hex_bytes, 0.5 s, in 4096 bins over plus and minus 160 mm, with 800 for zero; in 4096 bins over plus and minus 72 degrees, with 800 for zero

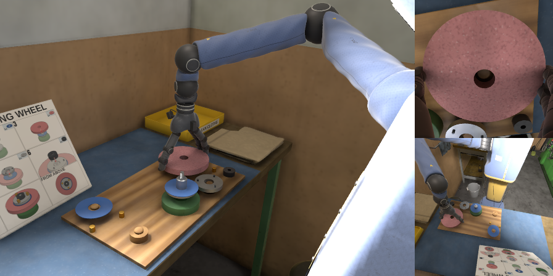R -43 576 1071, 1 100 0, 70 -1 71, 152, tips 0 -98 173, 15 97 174, -15 97 174. Base. Camera 632, 3 42 91, 100 -7 0

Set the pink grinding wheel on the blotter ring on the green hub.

8078057BE800800800000800800800800800800800800800800800800
